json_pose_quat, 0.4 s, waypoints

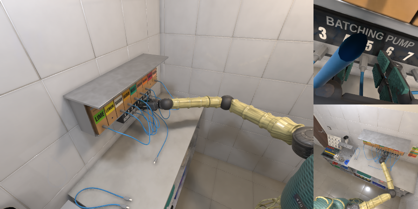R 974 -629 245, 88 -36 -31, -38 -92 0, 42. Base. Camera 740 319 919, 10 -81 -57, -99 -10 -2
{"arm": {"position": [0.974, -0.629, 0.245], "rotation": [0.115, 0.795, -0.158, 0.574], "gripper": 0.042}, "base": [0.000, 0.000, 0.000]}

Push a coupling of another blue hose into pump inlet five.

{"arm": {"position": [0.922, -0.614, 0.255], "rotation": [0.116, 0.795, -0.164, 0.572]}, "base": [0.000, 0.000, 0.001]}
